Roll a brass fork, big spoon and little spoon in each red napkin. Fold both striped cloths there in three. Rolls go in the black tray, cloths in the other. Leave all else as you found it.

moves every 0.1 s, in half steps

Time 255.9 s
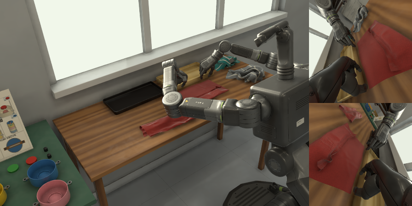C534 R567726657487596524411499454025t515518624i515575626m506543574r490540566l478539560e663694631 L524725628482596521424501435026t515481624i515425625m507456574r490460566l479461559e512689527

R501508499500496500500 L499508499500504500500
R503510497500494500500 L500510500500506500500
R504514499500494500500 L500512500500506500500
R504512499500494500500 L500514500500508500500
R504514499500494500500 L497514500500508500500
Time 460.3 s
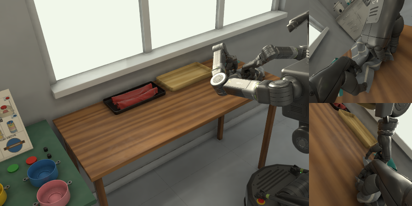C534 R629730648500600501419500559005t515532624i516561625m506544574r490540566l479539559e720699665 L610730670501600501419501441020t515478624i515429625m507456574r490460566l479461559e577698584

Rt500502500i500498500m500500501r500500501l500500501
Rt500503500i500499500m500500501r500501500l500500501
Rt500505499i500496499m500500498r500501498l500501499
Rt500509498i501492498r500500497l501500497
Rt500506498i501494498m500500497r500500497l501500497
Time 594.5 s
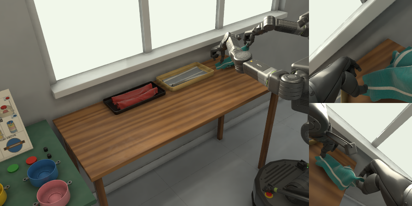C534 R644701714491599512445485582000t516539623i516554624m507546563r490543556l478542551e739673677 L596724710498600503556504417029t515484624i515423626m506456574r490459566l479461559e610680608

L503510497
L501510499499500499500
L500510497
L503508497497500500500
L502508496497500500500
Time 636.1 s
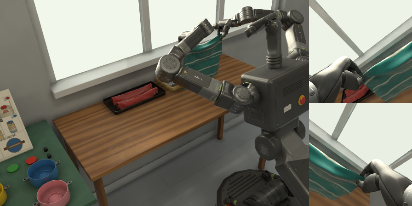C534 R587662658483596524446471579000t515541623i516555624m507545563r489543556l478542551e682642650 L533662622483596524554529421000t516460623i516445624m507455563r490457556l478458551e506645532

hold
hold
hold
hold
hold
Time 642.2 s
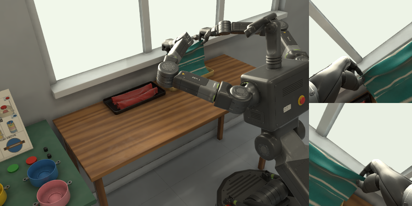C534 R564683691477591534448459575000t515541623i516555624m507545563r489543556l478542551e667656656 L511682655477592533551540424000t516460623i516445624m507455563r490457556l478458551e506659546

R491516514 L492516512
R492514512 L492514512
R494512511 L494512511
R495508507 L495508507
R497506506 L496506504
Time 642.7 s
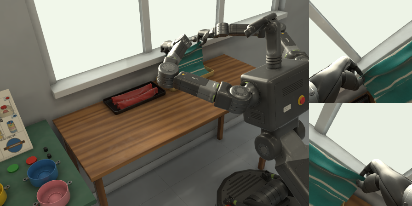C534 R562687695477591534448459575000t515541623i516555624m507545563r489543556l478542551e665659656 L509687659477592533551540424000t516460623i516445624m507455563r490457556l478458551e507662548

hold
hold
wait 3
R501494499 L501494499
R501490499 L501490499
R502484496 L501486499
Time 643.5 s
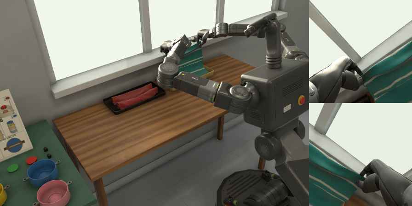C534 R561686695477591534448459575000t515541623i516555624m507545563r489543556l478542551e665659656 L508686659478592533551540424000t516460623i516445624m507455563r490457556l478458551e507662549

R502482496499500499500 L503482497
R502480496 L503480497499500499500
R503478497497500500500e496484496 L503478497
R503478497 L502478496
R503478497499500499500 L502476496499498501500
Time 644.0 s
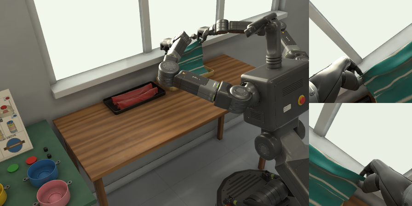C534 R562682695478592532448461576000t515541623i516555624m507545563r489543556l478542551e665656655 L509682659478592533552539424000t516460623i516445624m507455563r490457556l478458551e507660549

R502478496499500499500 L502478496497498500500
R502476496 L504478499
R503478497 L503478497e504488502
R503478497499500499500 L503476497e506486503
R502478496 L502478496499500499500e506486503
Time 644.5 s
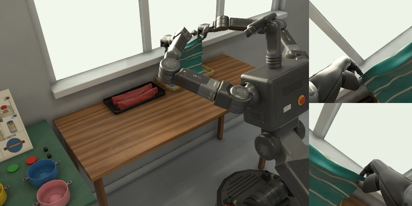C534 R562678694478592532448462576000t515541623i516555624m507545563r489543556l478542551e664654655 L509678658478592531552538424000t516460623i516445624m507455563r490457556l478458551e508657549

R502478496 L503480497
R502486496 L502486496
R501488499 L501488499
hold
hold
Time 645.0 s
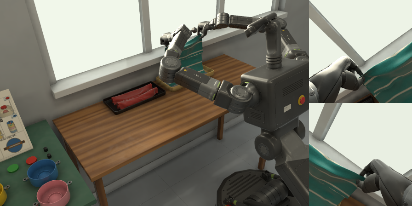C534 R562674694479593531448462576000t515541623i516555624m507545563r489543556l478542551e664652654 L509674658479593531553537424000t516460623i516445624m507455563r490457556l478458551e509655549

R503498497
hold
hold
hold
hold
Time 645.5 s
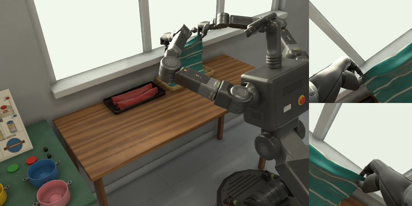C534 R562674694479593531448462576000t515541623i516555624m507545563r489543556l478542551e664652654 L509674658479593531552537424000t516460623i516445624m507455563r490457556l478458551e509655549

hold
hold
R503494497 L503494494
R503492494 L505492493
R506488492499500501500 L508486490
R508486488 L508486490
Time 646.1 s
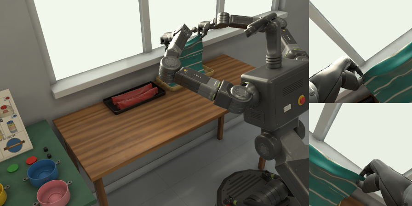C534 R562673693479593531448463577000t515541623i516555624m507545563r489543556l478542551e664652654 L510673657479593531553537424000t516460623i516445624m507455563r490457556l478458551e509654549

R511482488 L508482488
R509482486 L509482486
R511480488 L511480485
R509482486 L511482485501502501500
R512480486 L512482486
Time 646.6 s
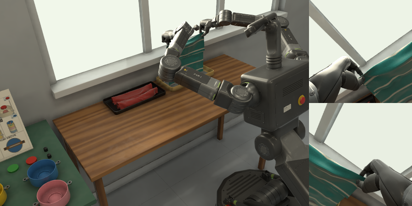C534 R565669691478593531448463577000t515541623i516555624m507545563r489543556l478542551e666650654 L512669654479593531552538423000t516460623i516445624m507455563r490457556l478458551e509653547

R511482485 L511482485
R512482486503500500500 L511482485
R511484485 L511484485
R512486484 L512486484
R512488481 L512486481501500501500
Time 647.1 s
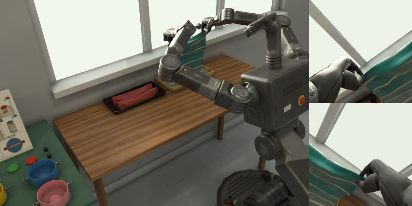C534 R567666688478592532448462576000t515541623i516555624m507545563r489543556l478542551e668649653 L514666652478592532552538423000t516460623i516445624m507455563r490457556l478458551e508651545

R515490481e513490496 L512488481
R512490481 L512490481
R512492481501502501500 L515494481
R514496479 L514496479
R514498479 L514498479e496496487
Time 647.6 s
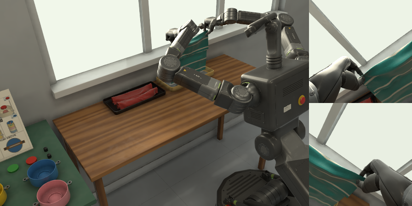C534 R570664683478592532449461576000t515541623i516555624m507545563r489543556l478542551e671647653 L517664647478592532551539424000t516460623i516445624m507455563r490457556l478458551e507651543

R514498479 L514496479503500500500e496496487
R514496479 L514496479e496496487
R515496481 L514498479
R512496481501498501500 L512496481
R512498481 L514498479
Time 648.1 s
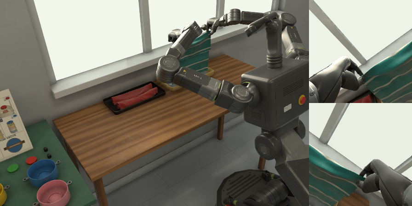C534 R573664679478592533449461576000t515541623i516555624m507545563r489543556l478542551e675646652 L520664642478592533551540424000t516460623i516445624m507455563r490457556l478458551e506650539

R512498481 L514496482
R512496484 L512496484
R509496486 L509496486
R506496489 L506498489501500501500
R505498493 L505498493
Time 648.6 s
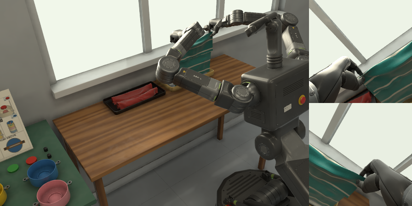C534 R575664675477592533448460576000t515541623i516555624m507545563r489543556l478542551e677646652 L522664639478592533551540424000t516460623i516445624m507455563r490457556l478458551e506649537

hold
hold
hold
hold
hold
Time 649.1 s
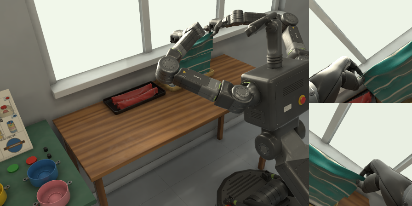C534 R576664675477592533448460576000t515541623i516555624m507545563r489543556l478542551e677646652 L523664638477591534551541424000t516460623i516445624m507455563r490457556l478458551e506650537

hold
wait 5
R500500500 L500500500
R499502501501502501500 L500502503
R497508503 L497508506
R497510506503500500500 L495510507
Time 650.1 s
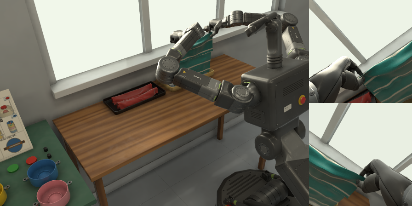C534 R575665675477591533449459576000t515541623i516555624m507545563r489543556l478542551e676647652 L522665639477591534551541424000t516460623i516445624m507455563r490457556l478458551e506650538

R494512508 L494512508500498500500
R494510511 L494510511
R491508514 L491508514
R491506514 L489506515
R491506514 L491506514
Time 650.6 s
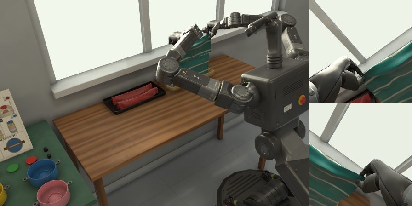C534 R573668678477591534449459576000t515541623i516555624m507545563r489543556l478542551e675649653 L520668642477591533552541425000t516460623i516445624m507455563r490457556l478458551e506652540

R491506514 L491506514
R492506515 L491506514
R491508514 L491508514
R491508517 L489508515e502502509
R489506515e490502501 L489508515e502502509
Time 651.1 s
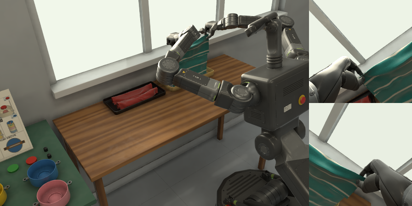C534 R571670682477591534449459576000t515541623i516555624m507545563r489543556l478542551e673650654 L518670646477591533552541425000t516460623i516445624m507455563r490457556l478458551e506653542

R491506514 L491506514e504500510
R491504511 L491506514
R492508512 L492506512
R491508514 L491506514
R491508514 L494508514
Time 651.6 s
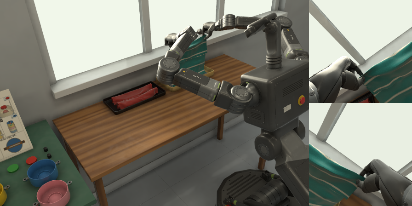C534 R568673687477591534449459576000t515541623i516555624m507545563r489543556l478542551e670651654 L515673651477591534552541425000t516460623i516445624m507455563r490457556l478458551e507654544

R492506512 L492506512
R495504510 L494504508
R497502506 L496502504
L499500501
hold
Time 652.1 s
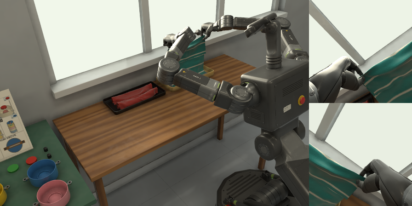C534 R566674689477591534449459576000t515541623i516555624m507545563r489543556l478542551e669653655 L513674653477591534552541425000t516460623i516445624m507455563r490457556l478458551e507655545

hold
hold
hold
hold
hold
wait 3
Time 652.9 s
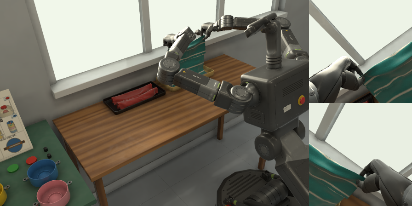C534 R566674689477591534449459576000t515541623i516555624m507545563r489543556l478542551e669653655 L513674653477591534552541425000t516460623i516445624m507455563r490457556l478458551e507655545

hold
R501498499 L500496500
R500500500 L500496503
R499502501 L498496507
R497504503 L495498510
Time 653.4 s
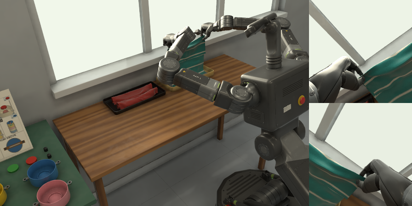C534 R566675689477591534449459576000t515541623i516555624m507545563r489543556l478542551e669653655 L513674654477591534552541425000t516460623i516445624m507455563r490457556l478458551e507655546

R497506503 L494498511
R497506503 L492498510
R499506501 L492496510
R499504501 L492496510
R499504501 L497496508
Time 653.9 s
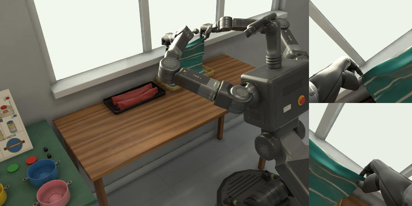C534 R565676690477591534449459576000t515541623i516555624m507545563r489543556l478542551e668654655 L510674657477591533552541425000t516460623i516445624m507455563r490457556l478458551e508655548

L500498506
R503500500
hold
R501498499 L500496497
hold
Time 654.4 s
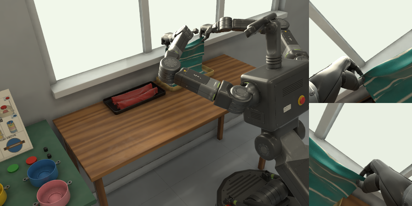C534 R565677691477591534449459576000t515541623i516555624m507545563r489543556l478542551e668654655 L510674658477591534552541425000t516460623i516445624m507455563r490457556l478458551e508655549

hold
hold
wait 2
R503496497 L502498496499502499500
R503496497499500499500 L503498494497502497500
R502494496496500498500 L506498492493500495500
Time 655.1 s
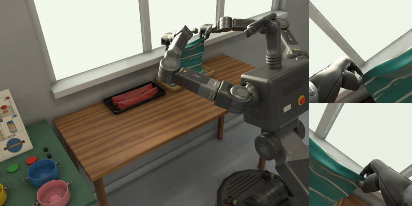C534 R565677691478592533449460576000t515541623i516555624m507545563r489543556l478542551e668654655 L510674657479592533552539424000t516460623i516445624m507455563r490457556l478458551e508655548

R503494494496500498500 L508496490490500495500
R504494496496500498500 L508496488489500494500
R506496495494500497500 L506498486489500494500
R503494494494500497500 L508498488490500492500
R503494494496500496500e497492497 L508498488490500492500
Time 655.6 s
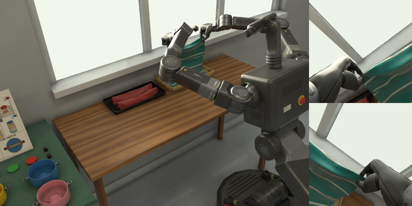C534 R566676690479593530448464577000t515541623i516555624m507545563r489543556l478542551e667653655 L512674655483595525553530421000t516460623i516445624m507455563r490457556l478458551e509654549

Re497492497 L506498489492500494500
R502496496499500499500 L506496492494500497500
R502496496
hold
hold
hold
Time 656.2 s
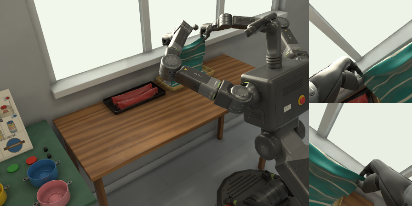C534 R566676689481594528447466578000t515541623i516555624m507545563r489543556l478542551e667652654 L513674653486597521554525420000t516460623i516445624m507455563r490457556l478458551e510653549

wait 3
R501498499
hold
R503496497
R503494494 L502498496
R505490493 L505496493
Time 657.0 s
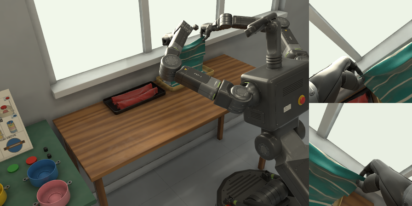C534 R566676689481594528447466578000t515541623i516555624m507545563r489543556l478542551e667652654 L513674653486597521554525420000t516460623i516445624m507455563r490457556l478458551e510653549

R508486490 L505494490501500501500
R509482489 L506494489
R509482486 L506494489504500502500
R509482486 L506494489
R509482486 L506494489
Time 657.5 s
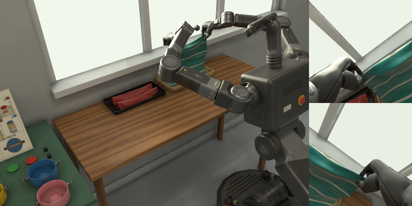C534 R568672686481594528447466578000t515541623i516555624m507545563r489543556l478542551e669650654 L514673651485596523554527420000t516460623i516445624m507455563r490457556l478458551e509653547

R509480486 L509494489501500501500
R509482483 L509494489503500503500
R511484482 L508494488
R511488482 L506494489501500501500
R514490482 L506494489501500501500
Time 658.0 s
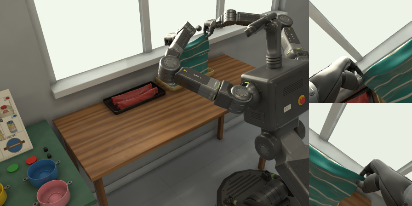C534 R570669683481594528447466578000t515541623i516555624m507545563r489543556l478542551e671649653 L516672649483596524553529421000t516460623i516445624m507455563r490457556l478458551e508653546

R514492482 L508494490504500502500e499492493
R514492482e510492496 L506494489e499496490
R511494482 L508494490e499498496
R511494485 L506494492501500501500e499498496
R508498488 L505496493e500500500
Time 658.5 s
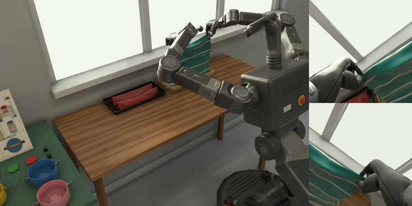C534 R573668679481594528447466578000t515541623i516555624m507545563r489543556l478542551e673647653 L517672647482595526553532421000t516460623i516445624m507455563r490457556l478458551e507652544

R506496492
hold
hold
hold
hold
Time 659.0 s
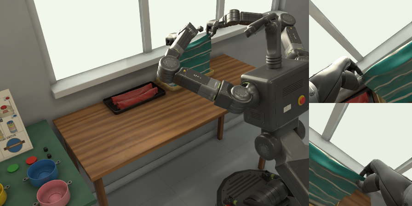C534 R573668678481594528447466578000t515541623i516555624m507545563r489543556l478542551e674647653 L517672647482595526553532421000t516460623i516445624m507455563r490457556l478458551e507652543

hold
hold
hold
hold
hold
R500502500 L501500499501500501500
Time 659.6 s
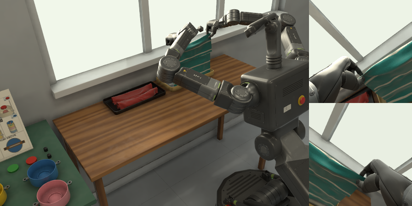C534 R573668678481594528447466578000t515541623i516555624m507545563r489543556l478542551e674647653 L517672647482595526553532421000t516460623i516445624m507455563r490457556l478458551e507652543

R497506503 L500502500503500503500
R496510504 L497506503504500502500
R493512507 L494508505504500502500
R492516510501498501500 L493510507503500503500
R491518511 L494510508503500503500
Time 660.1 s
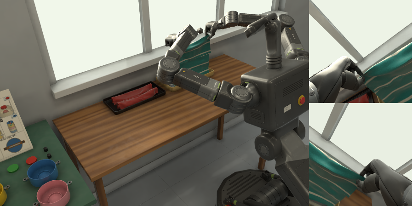C534 R572670680481594528447466578000t515541623i516555624m507545563r489543556l478542551e673649653 L516673648481594529553535422000t516460623i516445624m507455563r490457556l478458551e507653543

R491518511503500500500 L492512510
R491516511 L491512508
R491516511501500501500 L491512508501500501500
R489516512 L493512507
R489516512501500501500 L494512508504500502500
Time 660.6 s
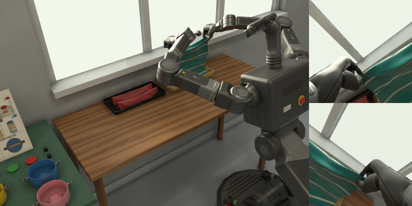C534 R569675683480593529447464577000t515541623i516555624m507545563r489543556l478542551e671652654 L514677651479593530552536423000t516460623i516445624m507455563r490457556l478458551e506656544

R489516512 L493512507
R489516512 L493512507
R489516512501500501500 L494512508
R491516514 L495512510
R491516514 L492512510501500501500
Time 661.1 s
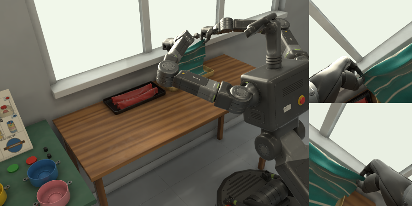C534 R566680687479593530448463577000t515541623i516555624m507545563r489543556l478542551e669654655 L512681653479593531552537423000t516460623i516445624m507455563r490457556l478458551e506658545

R491514514501500501500e487504501 L492512510
R489514512 L494512508
R492514512503500500500 L495512510
R492518512 L495512510
R491518514501500501500 L495512510501500501500
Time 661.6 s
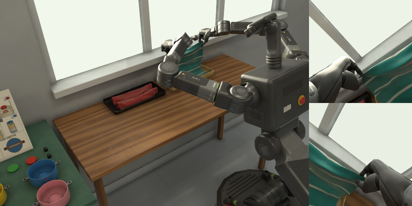C534 R563685691479593531447462576000t515541623i516555624m507545563r489543556l478542551e666656655 L510685656479592532552538423000t516460623i516445624m507455563r490457556l478458551e506660547

R491516514 L494510508
R491512511 L494510508e503502506
R494512511501500501500 L495508507
R495510507 L497506506
R497506506 L497504503
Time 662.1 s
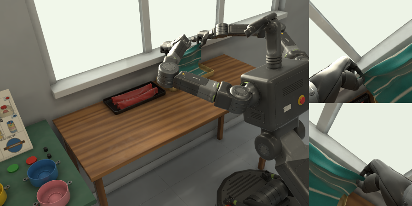C534 R561689694478592532448461576000t515541623i516555624m507545563r489543556l478542551e664659656 L508687658478592532552539424000t516460623i516445624m507455563r490457556l478458551e507661548

L500502500
hold
R501498499
hold
hold
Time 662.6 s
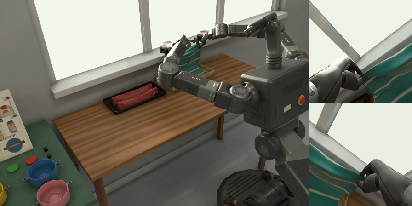C534 R561689695478592532448461576000t515541623i516555624m507545563r489543556l478542551e664659656 L508688659478592532552539424000t516460623i516445624m507455563r490457556l478458551e507661548

hold
hold
hold
hold
L500494500
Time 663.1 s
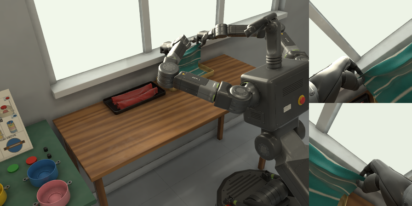C534 R561689695478592532448461576000t515541623i516555624m507545563r489543556l478542551e664659656 L508688659478592532552539424000t516460623i516445624m507455563r490457556l478458551e507661548

R501496499 L500492500
R503494500 L500486503
R503492500 L501484504
R504492502 L500482506
R503492500499500499500 L503480506
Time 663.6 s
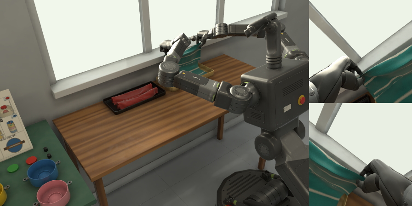C534 R561688695478592532448461576000t515541623i516555624m507545563r489543556l478542551e664659656 L508686660478592532552539424000t516460623i516445624m507455563r490457556l478458551e507660549

R503492500 L501478507
R503490500 L500478506499500499500
R503492500 L500480506
R503492500 L500480506
R503492500 L500482506
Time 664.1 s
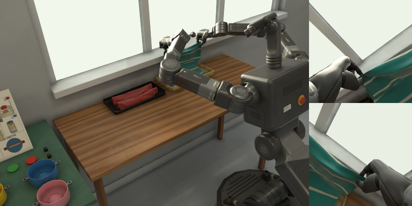C534 R561687696479593531448462576000t515541623i516555624m507545563r489543556l478542551e664658656 L507681662479593531552538423000t516460623i516445624m507455563r490457556l478458551e509658552

R501492501500502500500 L500484506
R501494501 L500486503
R501496499 L501488501
R501496499
hold
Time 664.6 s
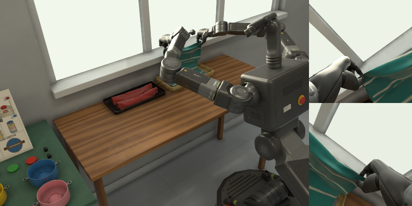C534 R561686696479593531448462577000t515541623i516555624m507545563r489543556l478542551e664658656 L507679663479593531552538423000t516460623i516445624m507455563r490457556l478458551e510657553

hold
hold
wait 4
R504494496 L502496496
R505490493 L505494493
R506486492 L506490489
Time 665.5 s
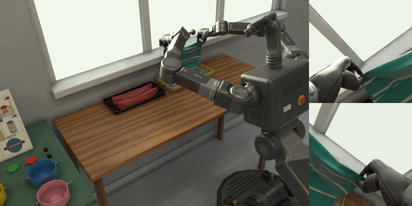C534 R562686696479593531448462577000t515541623i516555624m507545563r489543556l478542551e664658656 L507678663479593531552538423000t516460623i516445624m507455563r490457556l478458551e510657552

R506484489499500499500 L509488486
R509482486 L509488483499498499500
R509478483 L509488483
R508478485 L509486483e499488490
R508476485 L511486482
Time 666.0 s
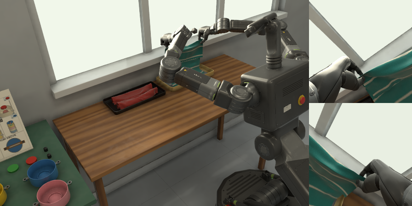C534 R563681693480593531448463577000t515541623i516555624m507545563r489543556l478542551e666656655 L510676659479593531553537424000t516460623i516445624m507455563r490457556l478458551e509656550

R508478485 L511486482
R509478483e507486496 L511488482
R509480486e507486496 L511488482
R509478486 L511486482
R509478486 L511486482
